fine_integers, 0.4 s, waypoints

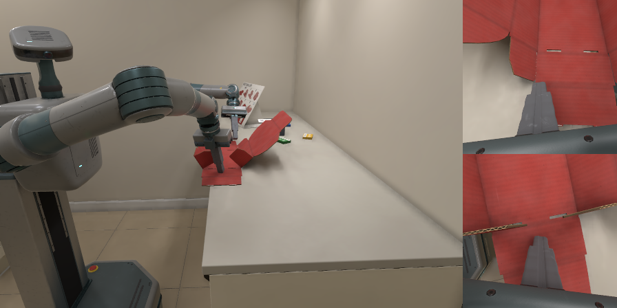R 597 23 877, 16 26 -95, 94 -34 7, 0. L 666 385 898, 3 -63 -78, -99 -15 9, 0. Base. Camera 623 -914 1274, 2 94 -34, 100 -2 -2
59726,2260,87739,-24397,-17287,-4323,0,66645,38456,89773,19702,-16458,6131,0,0,0,0

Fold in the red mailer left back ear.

59860,2308,85454,-24394,-17272,-4189,34,73239,36310,90228,20871,-16849,4176,0,1,1,2
